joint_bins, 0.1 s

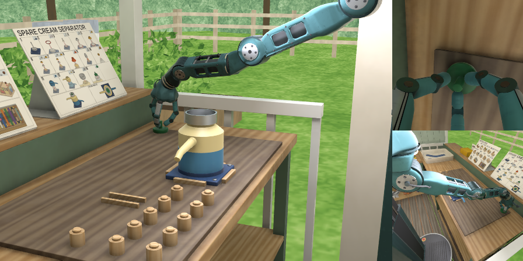R joints -10 57 25 -28 -32 -144, 753 77 50, 24 -3 -97, -96 14 -24, 25, tips 0 -21 152, 18 10 152, -18 10 152. Torso joints 694. Base. Camera -423 1426 491, 58 -77 -26, -80 -60 0

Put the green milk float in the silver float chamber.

128 129 126 127 129 129 47 128 128 128 128 128 128 128 128 128 128 128 128 128
